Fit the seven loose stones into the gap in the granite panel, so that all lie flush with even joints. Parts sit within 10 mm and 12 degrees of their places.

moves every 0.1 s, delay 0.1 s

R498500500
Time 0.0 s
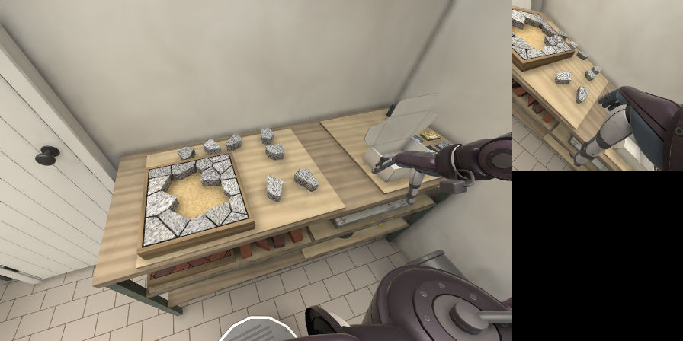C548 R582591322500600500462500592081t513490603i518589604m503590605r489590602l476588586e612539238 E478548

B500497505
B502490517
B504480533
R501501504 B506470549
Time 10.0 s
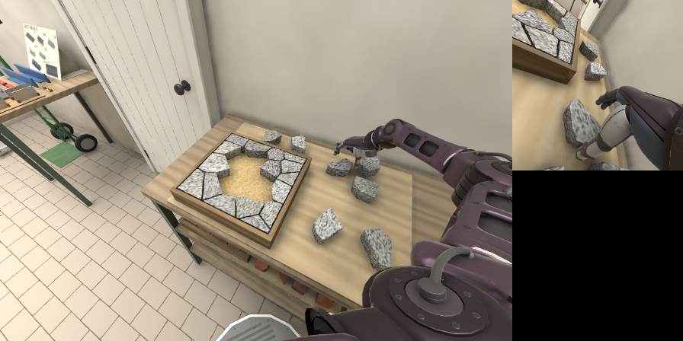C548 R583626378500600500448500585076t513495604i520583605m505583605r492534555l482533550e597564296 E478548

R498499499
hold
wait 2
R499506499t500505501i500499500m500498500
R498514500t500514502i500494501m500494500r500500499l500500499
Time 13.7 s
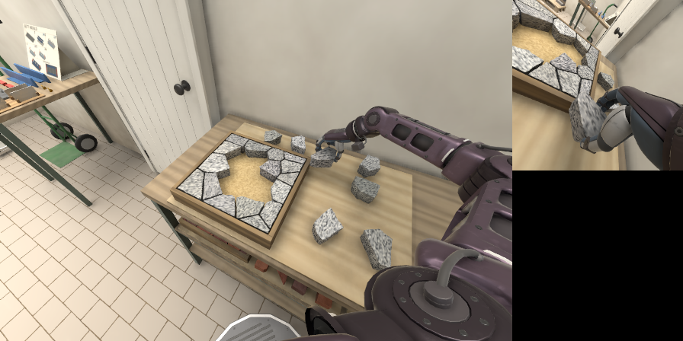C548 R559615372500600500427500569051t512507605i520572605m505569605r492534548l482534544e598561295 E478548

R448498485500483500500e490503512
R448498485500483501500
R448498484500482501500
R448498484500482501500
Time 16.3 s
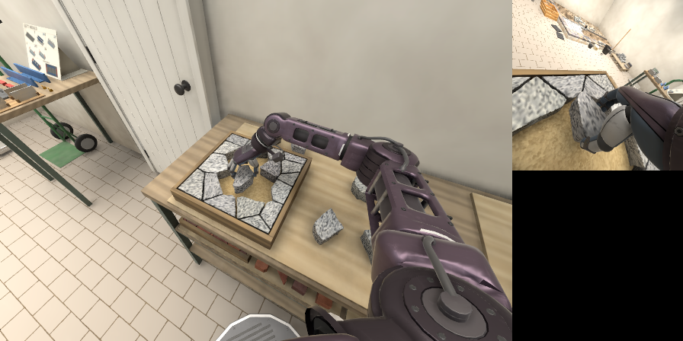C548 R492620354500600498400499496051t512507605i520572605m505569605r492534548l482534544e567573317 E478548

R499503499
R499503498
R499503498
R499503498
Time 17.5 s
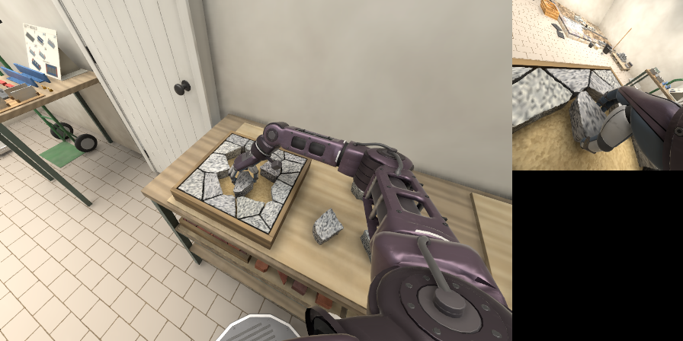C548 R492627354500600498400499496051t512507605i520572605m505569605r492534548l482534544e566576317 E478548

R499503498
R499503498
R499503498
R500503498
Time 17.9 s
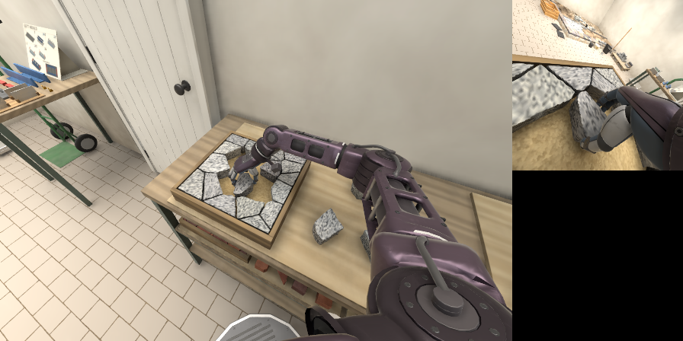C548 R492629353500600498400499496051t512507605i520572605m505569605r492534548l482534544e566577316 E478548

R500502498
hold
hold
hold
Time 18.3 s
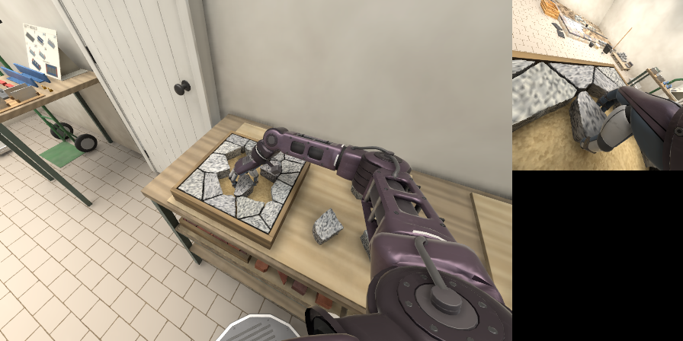C548 R492630353500600498400499496051t512507605i520572605m505569605r492534548l482534544e566577316 E478548

Ri500488499m499489498r500501499l500501499
R499499499t500516499i500491500m499492499
Rt500506500i500497500m500497500r499500500l501500500
R500497499t500499500i500501500m501501500r500499501l500499501
Rt500497500i500503500m501503500
Rt500495500i500505500m500505500
R500498498t500488499i499510500m500514499r500500502l500500502
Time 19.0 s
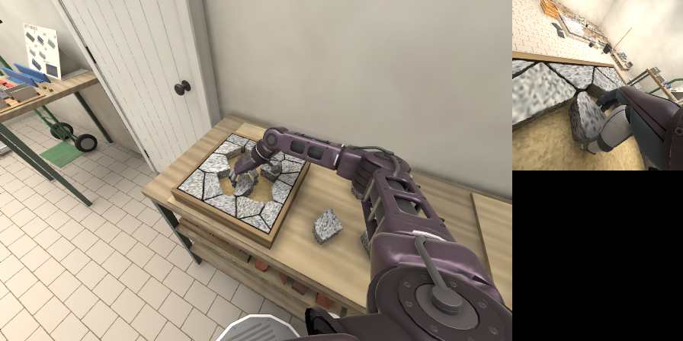C548 R492630354500600498400499496055t512505605i520574605m506571606r492534548l482534544e566577316 E478548

R499497498t500490500m500512500r500501504l501500503
R499493499t501494500i500505500m500507500r500500504
R501489498l501499504
R510485494r500500502
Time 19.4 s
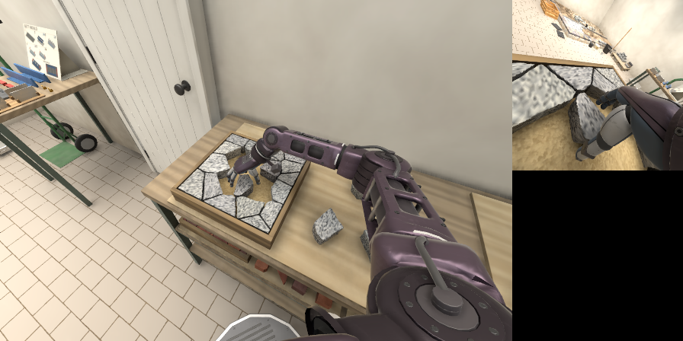C548 R492629354499600498400499496077t512494604i520584605m506584605r492534552l482533546e566577317 E478548

R520483488500501499500l500500503
R531485482500503499500r500500502l500500501
R539490478500503500500l500500501
R543495475500503500500
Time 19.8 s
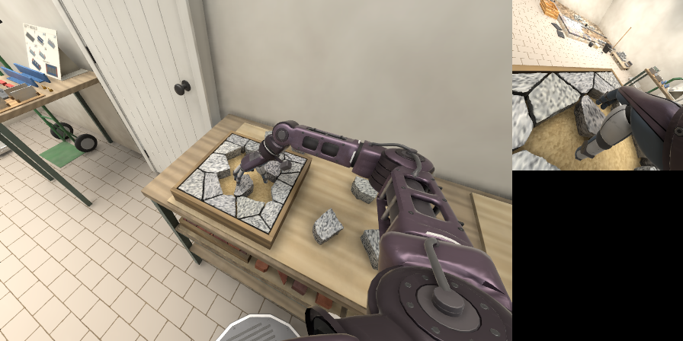C548 R502622348500600498400500498076t513495605i520584605m506583606r492534554l482533550e579572311 E478548

R546498473500504500500r500500501
R546499473500504500500
R546500474500504500500
R547500474500504500500
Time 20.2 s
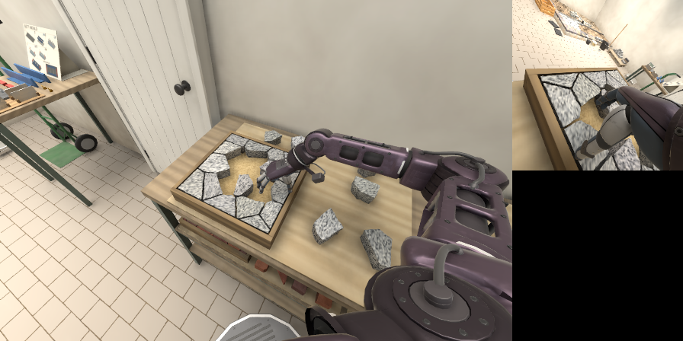C548 R518621339500600499400500503076t513495605i520584605m506583606r492534555l482533550e592567301 E478548

R547500474500503499500
R547499474500503499500
R546499474500504500500
R547500474500504500500e516471463
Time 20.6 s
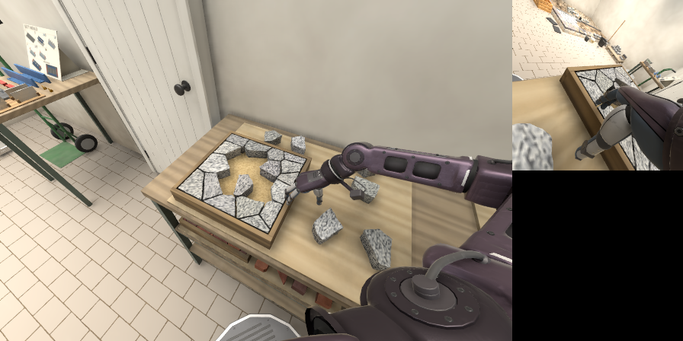C548 R541621327500600500400500509076t513495605i520584605m506583606r492534555l482533550e607551281 E478548

R547500474500504500500
R546500474500504500500
R546500474499503499500
R546502475499503499500
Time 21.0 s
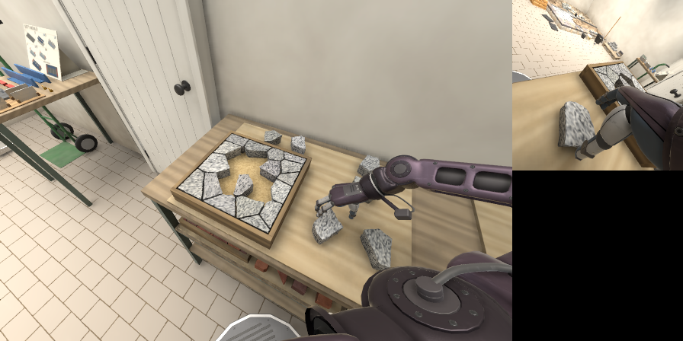C548 R561621317500600500401500515076t513495605i520584605m506583606r492534555l482533550e611540266 E478548

R546505476500504500500
R542508477500504500500
R536509480500503499500
R527509485
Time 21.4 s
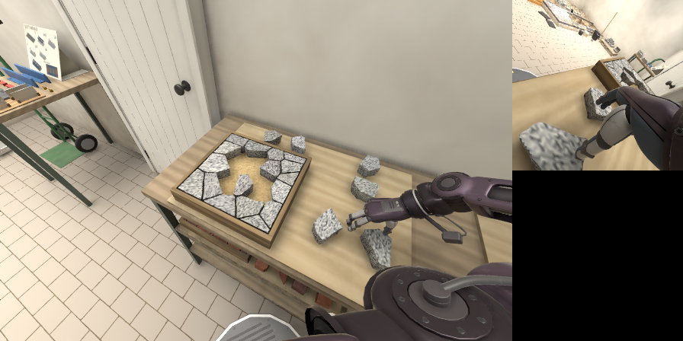C548 R578623308500600500402500520076t513495605i520584605m506583606r492534555l482533550e612538256 E478548

R518507490500501499500
R508503495
R502501499
hold
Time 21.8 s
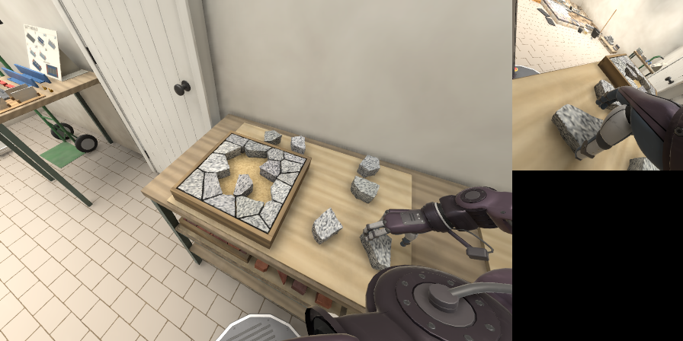C548 R587626303500600500402500522076t513495605i520584605m506583606r492534555l482533550e612538252 E478548

hold
hold
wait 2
R498500501
hold
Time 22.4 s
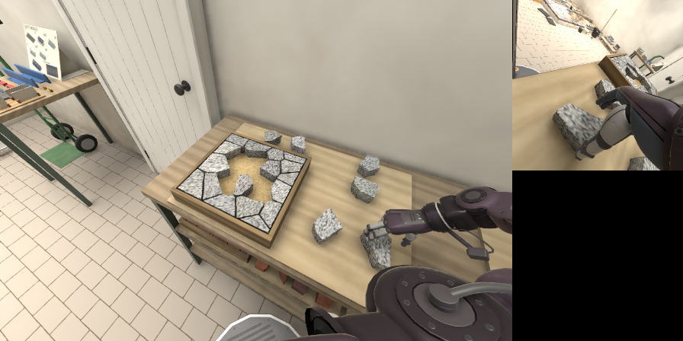C548 R587626303501600500402501522076t513495605i520584605m506583606r492534555l482533550e612538252 E478548

hold
hold
R498506500t500503501i500499501m500499500
R497513500t500510502i500495501m500496500r500500499l500500499
R497517501t500503501i500498500m500499500r499500500l500501500
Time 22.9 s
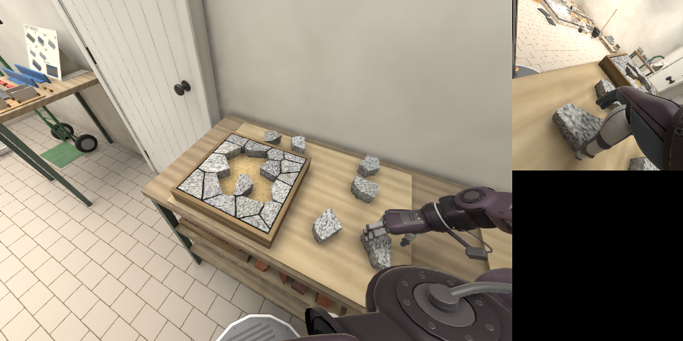C548 R587628303501600500402501522075t513496605i520584606m506583606r492534555l482533550e613540253 E478548

R497516501t500510501i500495500m500496500r500500499l500500499
R498512500t500516500i499493501m500492500r500500497l500500498
R498507500t500518500i499492501m500491500l501500498
R498502500500500501500t500516499i499493501m500492500l501500498
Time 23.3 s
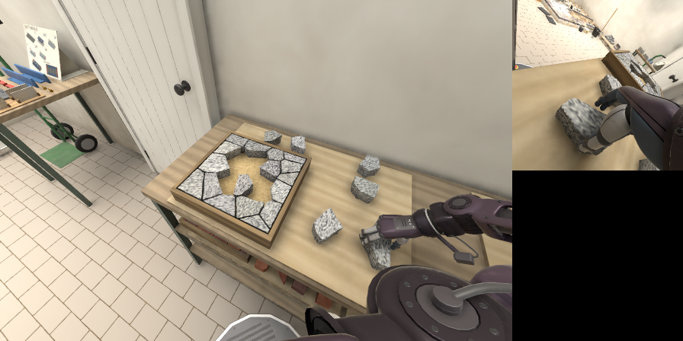C548 R586634303501600500402501522061t513505606i520578606m506578606r492534554l482533549e613542255 E478548

Rt499489498i501506499m500505500r500500502l500500502
Rt499486497i501508498m500506499r500500502l500500502
Rt499485497m500506499
Rt500494499m500502500r500500502l500500501
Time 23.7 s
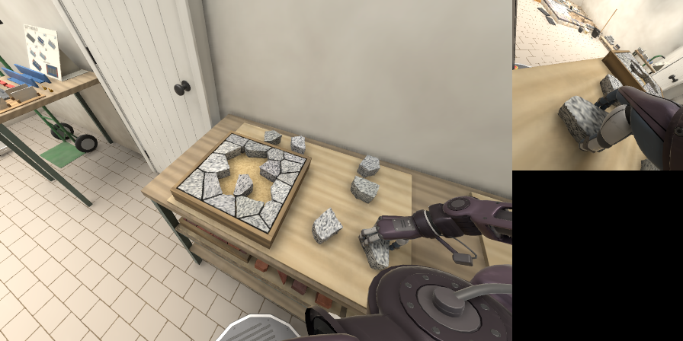C548 R586634303500600500402500522068t512499605i520579606m506580605r492534554l482533549e613543256 E478548

Rt500512500i500491500m500488500
Rt501515501i500488500
Ri500488500m500488500
Rt500511500i500489500m500502500
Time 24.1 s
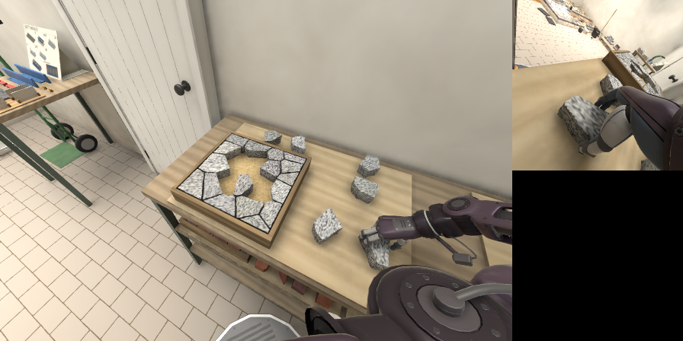C548 R586634303500600500402500522057t512505605i520573606m506575605r492534556l482533550e613543256 E478548

Rt500504500i500499500m499498500
Rt500512499i499497500m499494499r500500498l500500498
Rt501520498i499492499m499488498
Rt501521497i499490499m500488498r500500497l501500498
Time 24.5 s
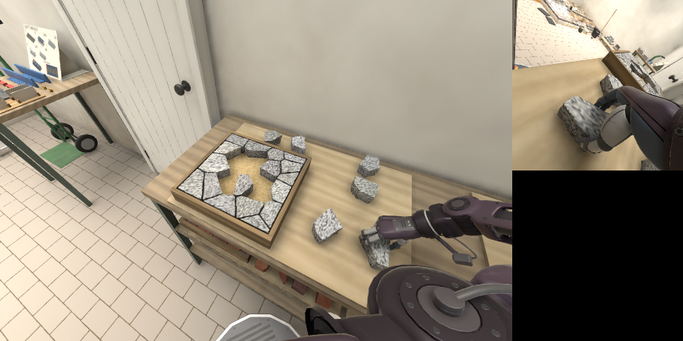C548 R586634303500600500402500522053t513507605i520571606m505575605r492534555l482533549e613543256 E478548

Rt501522497i499489499m500487498l501501498
Ri499489499r500500498
R499495500r500500498l500500498
R499487500r500500498l500500498
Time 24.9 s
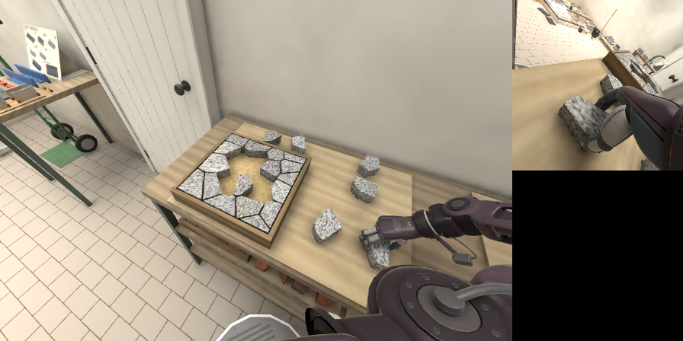C548 R586634303500600500402500522051t513508605i520570605m505574605r492534552l483534547e613543256 E478548

R499478500
R498473500r500500498l500500498
R493470503
R483470508500499500500r500500498l500501498
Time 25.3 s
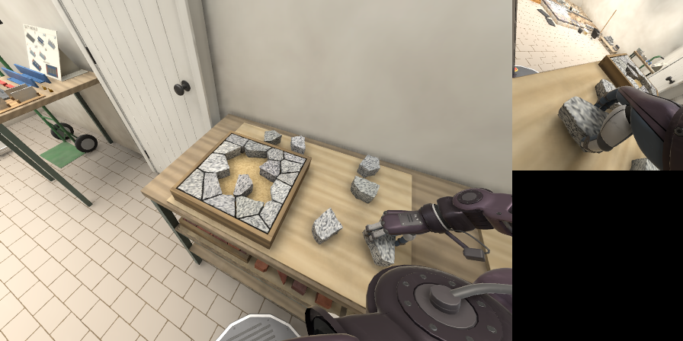C548 R585624304500600500402500522051t513508605i520570605m505574605r492534550l482533544e612538251 E478548

R472473513500498500500
R462478518500497500500
R455483522500497500500t500522497r499501499l500501499
R451488524500497500500
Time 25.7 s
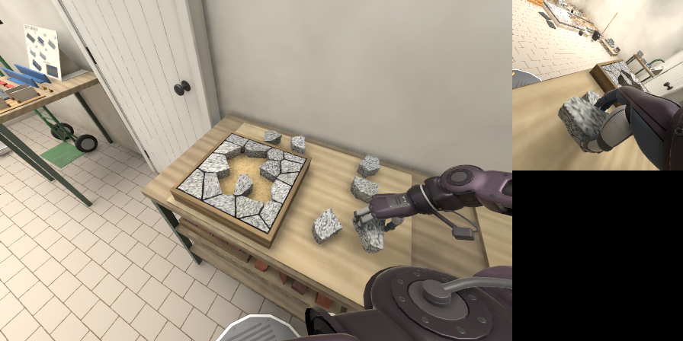C548 R571615311500600500402500518051t513508605i520570605m505574605r492534548l482535543e611535257 E478548

R451493524500497500500
R449496525500496500500
R450498524500496501500r500501499
R450498524501497501500
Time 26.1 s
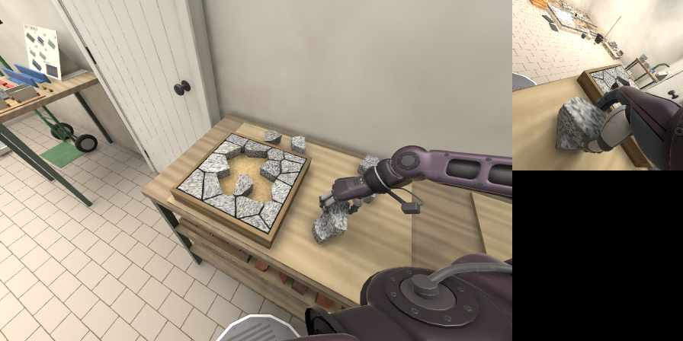C548 R551614321500600499401500512051t512508605i520570605m505574605r491535547l482535543e610543272 E478548

R450498524501497500500
R450498524500497500500
R450498524500497500500
R450498524501496500500
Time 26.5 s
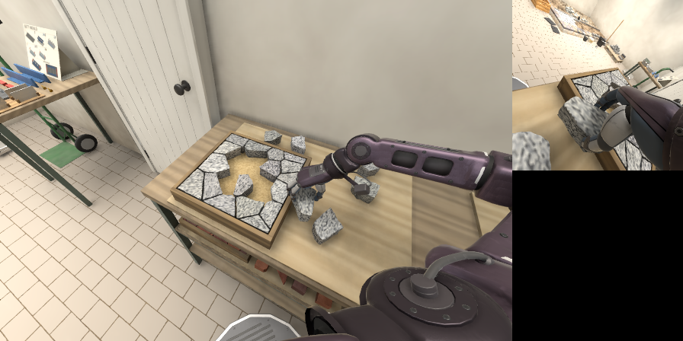C548 R533614330500600499400500508051t512508605i520570605m505574605r491535547l482535542e605554285 E478548

R450497523501496500500
R450497523501497501500
R450498522501497501500
R451498522500496500500
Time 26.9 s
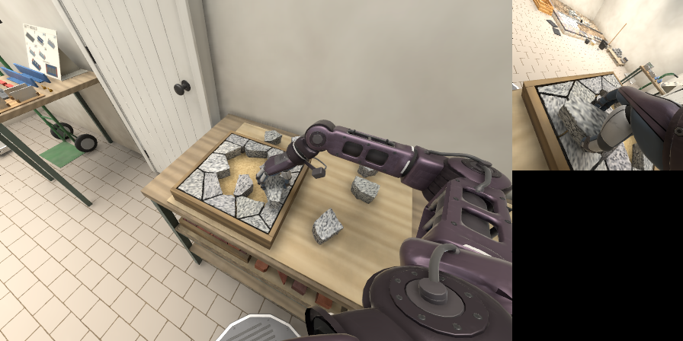C548 R512614340500600500400500503051t512508605i520570605m505574605r491535547l482535542e591568302 E478548

R451498522500496500500
R451499523501497500500
R454501521501497500500
R458502519501497501500
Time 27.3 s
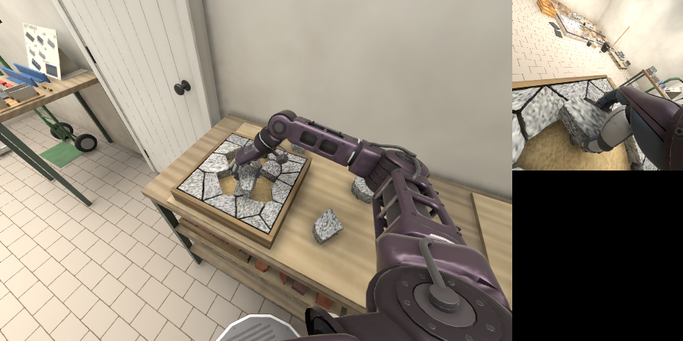C548 R489615351501600499400501497051t512508605i520570605m505574605r491535547l482535542e566576316 E478548

R467502515501497501500
R476502511
R486500506501499500500
R494499501
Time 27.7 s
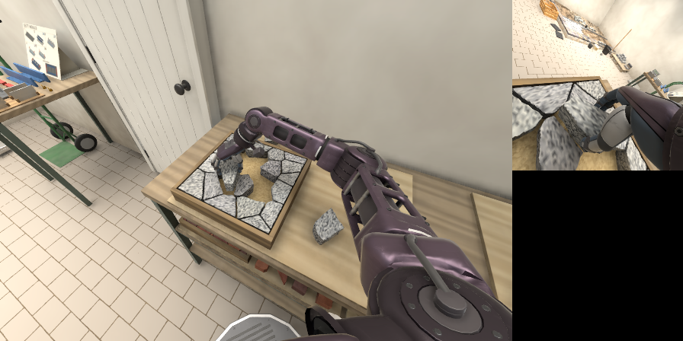C548 R479617356500600499400500494051t512508605i520570605m505574605r491535547l482535542e554577320 E478548

hold
hold
hold
hold
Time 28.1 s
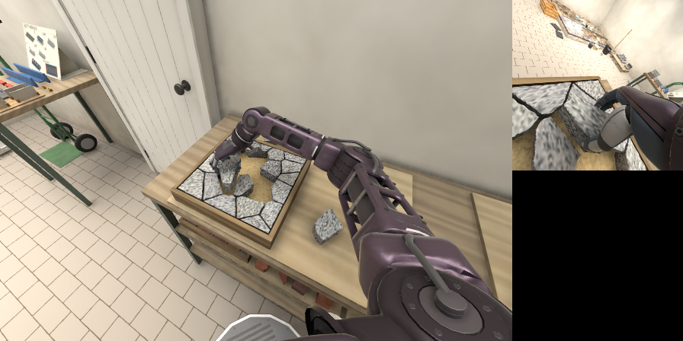C548 R478617357500600500400500494051t512508605i520570605m505574605r491535547l482535542e554577320 E478548

hold
R500497498
R500496497
Re502496501
R500497498
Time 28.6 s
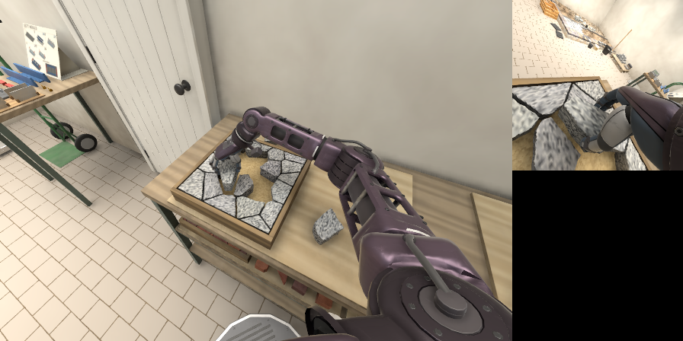C548 R478617356500600500400500494051t512508605i520570605m505574605r491535547l482535542e554577320 E478548

hold
hold
R500499499
R499500499499499500500
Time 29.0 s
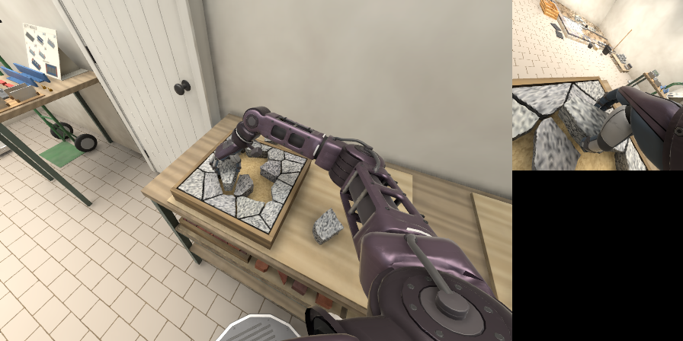C548 R479617356500600500400500494051t512508605i520570605m505574605r491535547l482535542e554577320 E478548

R498502499
R498503498
R499503498
R499503498
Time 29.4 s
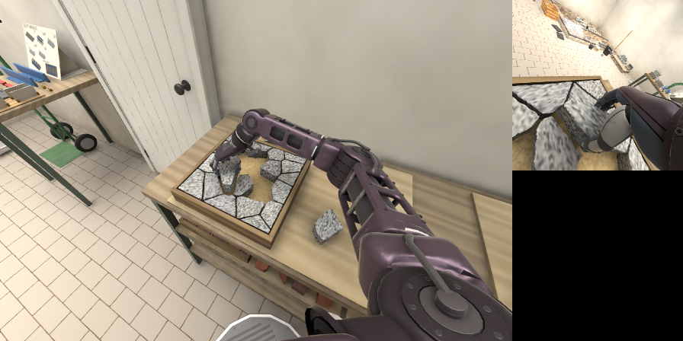C548 R478619356500600499400500493051t512508605i520570605m505574605r491535547l482535542e553578320 E478548

R499503499
R499503498
R500503498
R500503498
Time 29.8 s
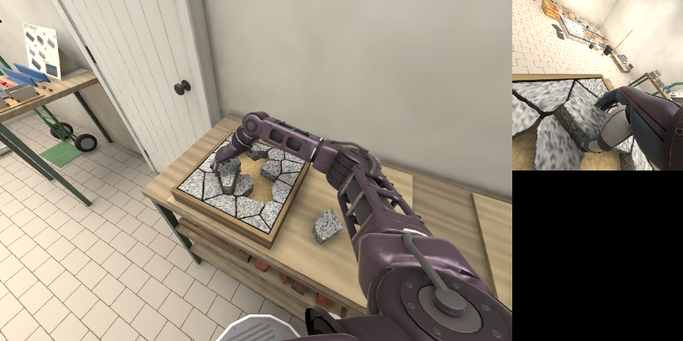C548 R478621356500600499400500493051t512508605i520570605m505574605r491535547l482535542e553579320 E478548

R500503498
R499503498500499500500
R499503498
R499503498
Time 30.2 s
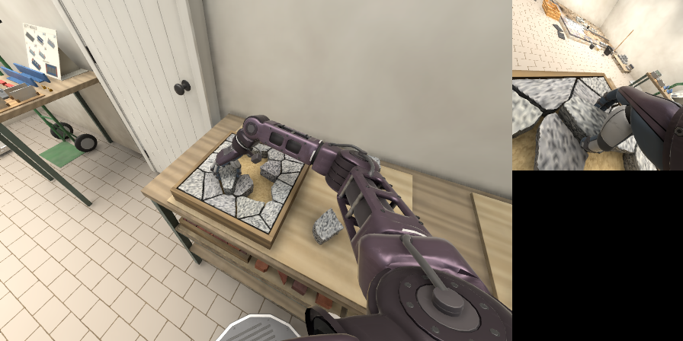C548 R478624356500600498400500492051t512508605i520570605m505574605r491535547l482535542e553580320 E478548

R500503498
R500503498500499500500
R500503498
R499503498
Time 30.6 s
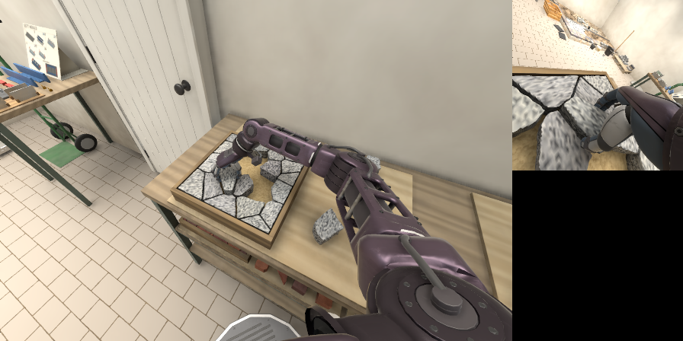C548 R478626356500600498400500492051t512508605i520570605m505574605r491535547l482535542e552581319 E478548

R499503498
R500497498
hold
R499498499
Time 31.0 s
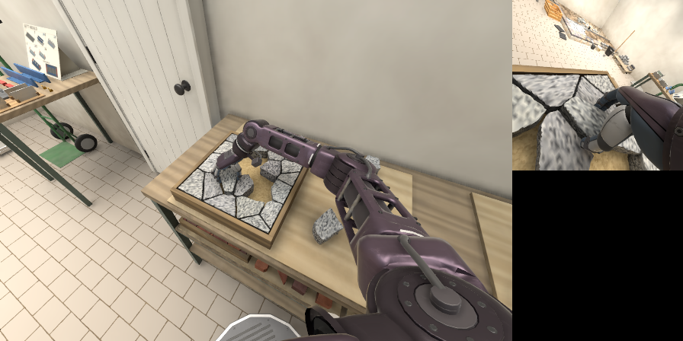C548 R478627356500600498400500491051t512508605i520569605m505573605r491535547l482535542e552581319 E478548

hold
hold
hold
R499497499t502522497m500489498r500501500
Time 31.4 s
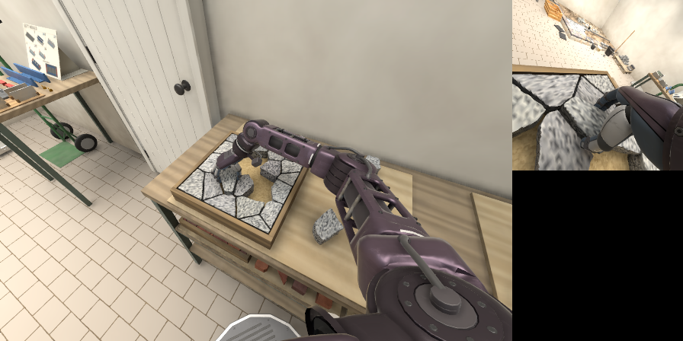C548 R478627356500600498400500492051t512508605i520569605m505573605r491535547l482535542e552581319 E478548

R499498499t501510500i499495500m500495500
R499497499t500499500i500501500m500501500r500499500
Rt500498500i500502500m500502500r500499500
Rt500496500i500504500m500505500
